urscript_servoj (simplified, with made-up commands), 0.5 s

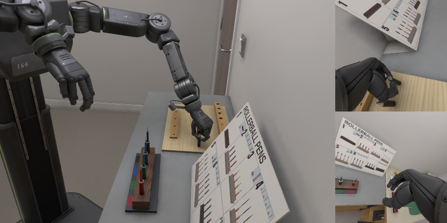R joints 124 47 -114 119 75 -69 76, 509 -148 350, 0 0 -100, 100 0 0, 26, tips 13 20 105, 20 58 106, 5 59 105, -9 34 55, -18 32 50. L joints 82 52 -121 83 50 -23 57, 581 307 42, 0 0 -100, -99 15 0, 2, tips 15 -28 90, 15 -48 92, 6 -37 57, -8 -34 51, -17 -33 46. Torso joints 802. Base. Camera 977 -480 616, -51 73 -46, 81 58 2
right: servoj([2.1668, 0.8130, -1.9811, 2.0837, 1.3078, -1.2043, 1.3290])
right: rq_move(172)
right: set_thumb([0.013, 0.020, 0.105])
right: set_index([0.020, 0.058, 0.106])
right: set_middle([0.005, 0.059, 0.105])
right: set_ring([-0.009, 0.034, 0.055])
right: set_little([-0.018, 0.032, 0.050])
left: servoj([1.4307, 0.9038, -2.1072, 1.4532, 0.8640, -0.4052, 0.9929])
left: rq_move(250)
left: set_thumb([0.015, -0.028, 0.090])
left: set_index([0.015, -0.048, 0.092])
left: set_middle([0.006, -0.037, 0.057])
left: set_ring([-0.008, -0.034, 0.051])
left: set_little([-0.017, -0.033, 0.046])
set_torso([0.802])
set_base([0.000, 0.000, 0.0000])

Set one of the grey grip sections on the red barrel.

right: servoj([2.1674, 0.8137, -1.9810, 2.0856, 1.3075, -1.2048, 1.3298])
right: rq_move(173)
right: set_ring([-0.009, 0.034, 0.056])
right: set_little([-0.017, 0.033, 0.050])
left: servoj([1.4797, 0.9322, -2.1087, 1.5090, 0.8936, -0.4438, 0.9736])
left: rq_move(255)
left: set_thumb([0.015, -0.033, 0.088])
left: set_index([0.016, -0.042, 0.089])
left: set_middle([0.006, -0.037, 0.053])
left: set_ring([-0.008, -0.034, 0.048])
left: set_little([-0.017, -0.033, 0.044])
set_base([0.000, 0.000, -0.0003])
